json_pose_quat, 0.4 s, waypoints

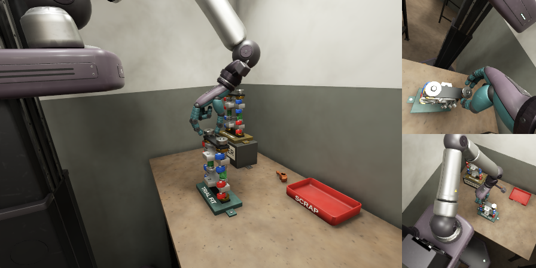R 373 -17 212, 0 0 -100, -92 39 0, 35, tips 15 22 124, 24 72 125, 6 72 126, -10 41 64, -22 40 57. Base. Camera 165 -512 372, 33 89 -30, 93 -36 -6
{"arm": {"position": [0.373, -0.017, 0.212], "rotation": [0.001, -0.554, 0.832, 0.001], "gripper": 0.035, "thumb": [0.015, 0.022, 0.124], "index": [0.024, 0.072, 0.125], "middle": [0.006, 0.072, 0.126], "ring": [-0.010, 0.041, 0.064], "little": [-0.022, 0.040, 0.057]}, "base": [0.000, 0.000, 0.000]}

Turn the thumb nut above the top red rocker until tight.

{"arm": {"rotation": [-0.001, -0.567, 0.824, 0.002], "gripper": 0.030, "thumb": [0.015, 0.027, 0.124], "index": [0.024, 0.068, 0.125], "middle": [0.007, 0.068, 0.125], "ring": [-0.010, 0.040, 0.066], "little": [-0.021, 0.039, 0.059]}}
